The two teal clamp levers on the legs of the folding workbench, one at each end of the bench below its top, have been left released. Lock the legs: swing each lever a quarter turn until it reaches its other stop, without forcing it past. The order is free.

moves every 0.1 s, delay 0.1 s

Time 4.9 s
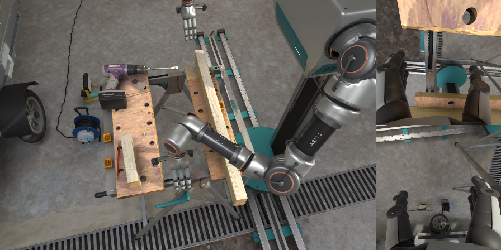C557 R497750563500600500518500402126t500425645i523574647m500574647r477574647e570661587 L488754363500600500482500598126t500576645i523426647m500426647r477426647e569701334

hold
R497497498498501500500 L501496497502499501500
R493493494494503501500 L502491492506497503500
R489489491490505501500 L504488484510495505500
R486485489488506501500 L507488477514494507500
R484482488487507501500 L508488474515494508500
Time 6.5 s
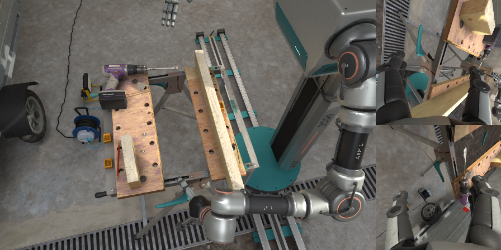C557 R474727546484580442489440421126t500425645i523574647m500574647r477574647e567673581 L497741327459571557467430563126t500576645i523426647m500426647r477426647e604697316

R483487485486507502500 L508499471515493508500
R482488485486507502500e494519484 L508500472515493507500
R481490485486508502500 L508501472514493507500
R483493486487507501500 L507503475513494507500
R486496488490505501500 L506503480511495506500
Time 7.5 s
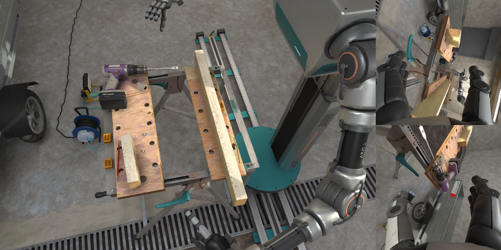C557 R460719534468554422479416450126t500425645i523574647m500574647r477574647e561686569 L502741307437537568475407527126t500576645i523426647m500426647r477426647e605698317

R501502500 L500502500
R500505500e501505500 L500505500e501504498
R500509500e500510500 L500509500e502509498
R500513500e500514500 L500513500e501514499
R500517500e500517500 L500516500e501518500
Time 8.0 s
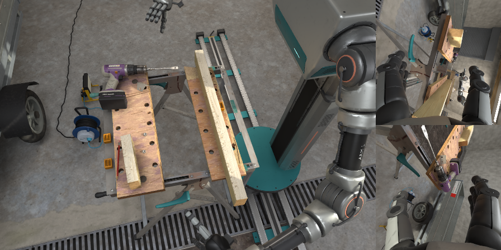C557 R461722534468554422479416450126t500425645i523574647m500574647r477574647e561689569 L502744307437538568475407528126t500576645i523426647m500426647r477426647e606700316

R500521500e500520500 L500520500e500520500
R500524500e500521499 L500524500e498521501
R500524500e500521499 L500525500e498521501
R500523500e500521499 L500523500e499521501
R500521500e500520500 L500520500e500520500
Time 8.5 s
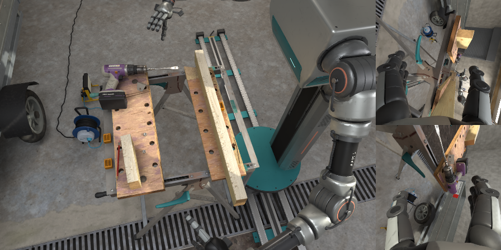C557 R461735534468554422479416450126t500425645i523574647m500574647r477574647e561700569 L502757307437537568475407528126t500576645i523426647m500426647r477426647e605711317

R500520500e500520500 L500520500e500520500
R500520500e500520500 L500520500e500520500
R500519500e500520500 L500519500e500520500
R500518500e500519500 L500518500e501519499
R500519500e500519500 L500520500e500519500
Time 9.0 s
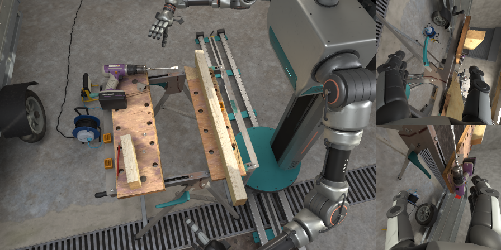C557 R460746534468554422479416450126t500425645i523574647m500574647r477574647e561711569 L502768307437537568475407528126t500576645i523426647m500426647r477426647e605722317

R500519500e500519500 L500520500e499520500
R500519500e500520500 L500519500e500520500
R500520500e500520500 L500519500e500520500
R500520500e500520500 L500519500e500520500
R500520500e500520500 L500520500e500520500
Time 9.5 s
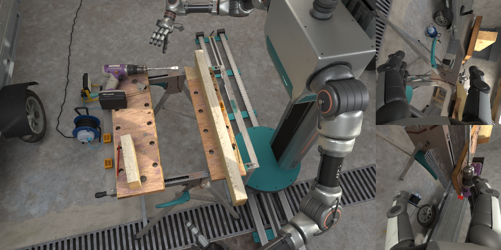C557 R461757534468554422479416450126t500425645i523574647m500574647r477574647e561722569 L502779307437537568475407528126t500576645i523426647m500426647r477426647e605733317

R500519500e500520500 L500520500e500520499
R500520500e500520500 L500520500e500520499
R500520500e500520500 L500520500e500520500
R500520500e500520500 L500520500e500520500
R500519500e500519501 L500519500e500520500
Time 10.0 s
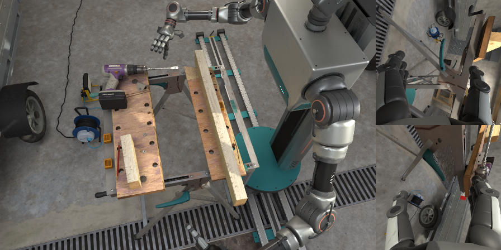C557 R460768534468554422479416450126t500425645i523574647m500574647r477574647e561733569 L502790307437537568475407528126t500576645i523426647m500426647r477426647e605744317

R500519500e500519501 L500519500e500520500
R500519500e500520500 L500519500e500520500
R500520500e500520500 L500520500e500520500
R500520500e500520500 L500520500e500520500
R500519500e500520500 L500519500e500520500
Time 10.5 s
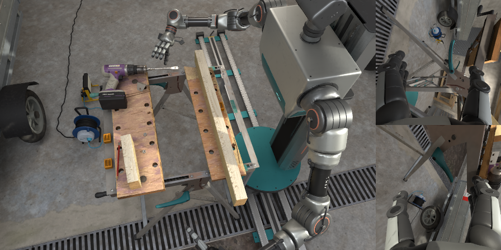C557 R460779534468554422479416450126t500425645i523574647m500574647r477574647e561744569 L502802307437538568475407528126t500576645i523426647m500426647r477426647e605756317

R500516500e500519501 L500516500e502519499
R500513500e500516502 L500512500e503517498
R500508500e500510501 L500508500e501511499
R500504500 L500504500e500504500
hold
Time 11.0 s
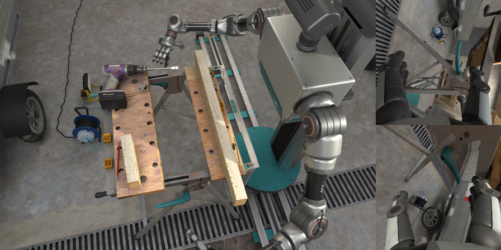C557 R460786534468554422479416450126t500425645i523574647m500574647r477574647e561753570 L502808307437538568475407528126t500576645i523426647m500426647r477426647e606765316

hold
hold
R495500493 L492499509
R488499484 L484497519
R484501478 L476496527
R482503474 L471496532
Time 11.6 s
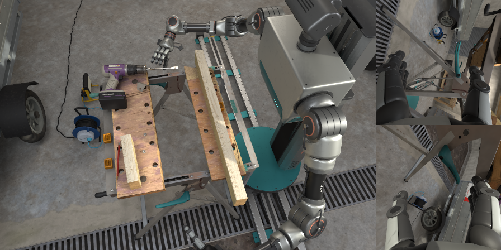C557 R458786531468554422479416450126t500425645i523574647m500574647r477574647e559754568 L499808311437538568475407528126t500576645i523426647m500426647r477426647e605766318

R483505475501500501500 L471497533
R486507477 L473500532
R488509480 L475502528
R490510483 L479505523
R491510486 L483507519
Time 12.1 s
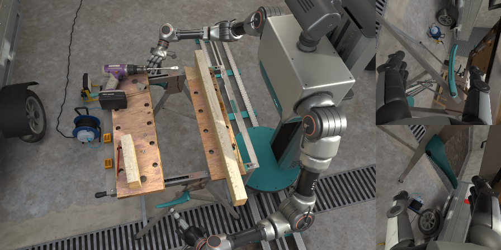C557 R449789518468555423480416449126t500425645i523574647m500574647r477574647e551757562 L483807328437538568475407528126t500576645i523426647m500426647r477426647e597770324

R492510489 L486510515
R492512490 L489513512
R491515491 L493517509
R491517494 L498519505
R491519497 L502521502
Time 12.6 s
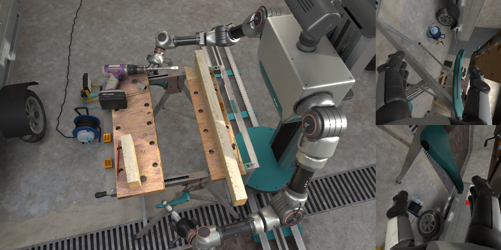C557 R444796511468555423480416449126t500425645i523574647m500574647r477574647e546759556 L476813337437537568475407528126t500576645i523426647m500426647r477426647e590772329

R492522498 L506524501
R494527498 L509528502
R496533499m500496502 L514530503t500496502
R500536500m500495502 L519530503
R505537501i500495502 L524528505t500494503
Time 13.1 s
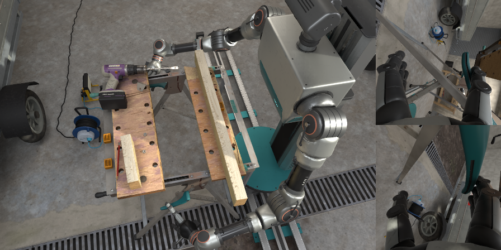C557 R440809510468554422480416450126t500425645i523578645m500576646r477574647e540761548 L480827338437537568475407527126t500580643i523426647m500426647r477426647e589774333

R510536502i500493503m500498501 L528525506t500493503
R515532503i500492504m500501500 L530520507t500492503
R518528503i500491504e510510494 L530514507t500492503
R517522503i500491504 L526509507t500492503
R516517503i500491504 L522505506t500493503
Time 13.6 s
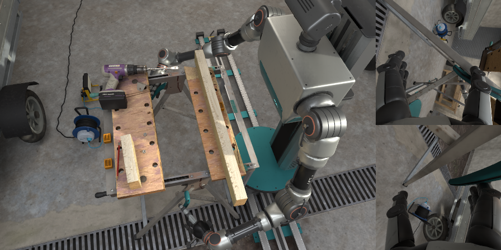C557 R446827512468554422479416450126t500424645i523578645m500574647r477574647e541765543 L495838340437537568474407527126t500577644i523426647m500426647r477426647e599777336

R513512502i500491503 L517503505
R510508501i500492503 L512501504
R506504500 L507501503
Lt500496502
hold
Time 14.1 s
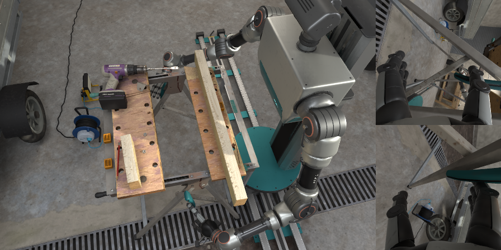C557 R452833513468555422479416450126t500424645i523572647m500574647r477574647e545768543 L503839341437537568474407527126t500574645i523426647m500426647r477426647e607777336

Ri500496501 Lt500497502
Ri500497501
R502501500 L502500502t500497501
Ri500498501 L503500502t500497501
R503502500i500498501 L504501503t500498501
R504502500i500498501
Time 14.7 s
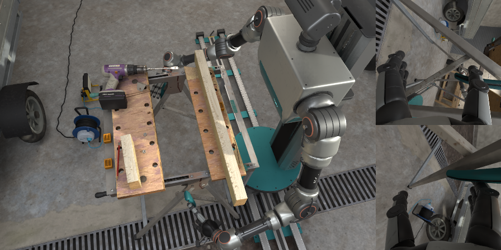C557 R452833513468555423479416450126t500424645i523573647m500574647r477574647e546768543 L503839342437537568474407527126t500574646i523426647m500426647r477426647e608777336

R504502500 L503500503
R500500500500500500500 L500500500500500500500t500498501
R500499499500499501500 L500500501
Lt500498500
L500500501t500499500
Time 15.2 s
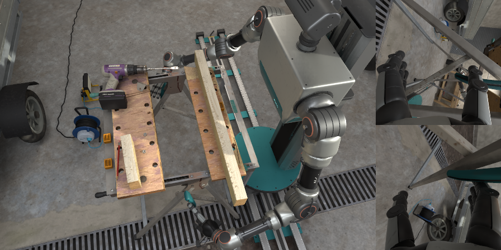C557 R452833513468555422478416450126t500424645i523573647m500574647r477574647e545767543 L504839342437537568473407526126t500574646i523426647m500426647r477426647e608777337

R501500500i500498501 L500500501499501501500
Lt500500499
Lt500501499
R498497503 L498498497499501501500
R494493509 L496496490t500502499
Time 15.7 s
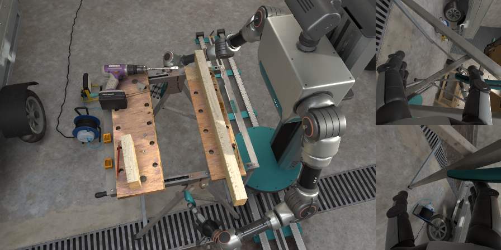C557 R452833513468555422478416450126t500424645i523574647m500574647r477574647e545767543 L503839341437537568473407526126t500573645i523426647m500426647r477426647e608777337

R494487520i500499500 L502493479499500501500
R499482531i500501499 L512489469
R506477538i500502499 L522485464t500501500
R512472540 L529482464
R515469539 L531479466
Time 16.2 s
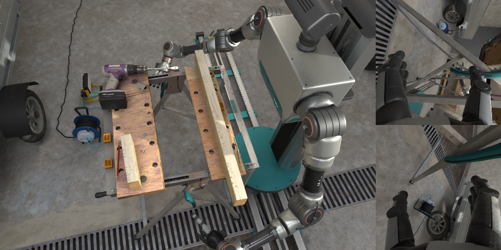C557 R453824528468555423479416449126t500424645i523573647m500574647r477574647e545763550 L510834327437537568474407527126t500575645i523426647m500426647r477426647e610774330

R515468537 L530476468
R512472530i500501500 L524478474
R508478521 L517483482
R504487512 L510490489
R502495505 L503496496
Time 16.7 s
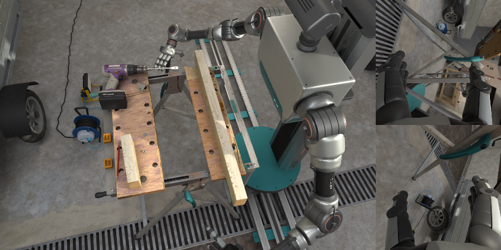C557 R460809544468555423479416449126t500424645i523574647m500574647r477574647e554757564 L523822312437538568474407528126t500576645i523426647m500426647r477426647e621767322

hold
L500500500
hold
hold
hold
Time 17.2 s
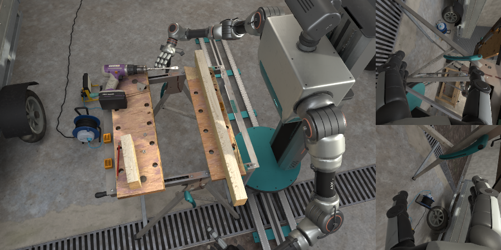C557 R460808545468555422479416450126t500424645i523574647m500574647r477574647e555756565 L523822312437537568475407527126t500576645i523426647m500426647r477426647e622767321

hold
hold
hold
hold
hold
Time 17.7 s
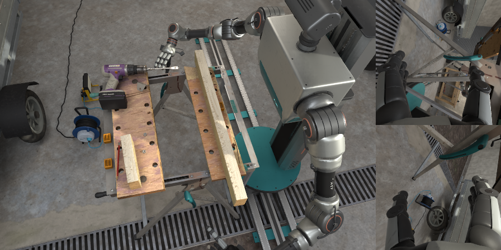C557 R460808545468555422479416450126t500424645i523574647m500574647r477574647e555756565 L523822312437537568475407527126t500576645i523426647m500426647r477426647e622767321

done
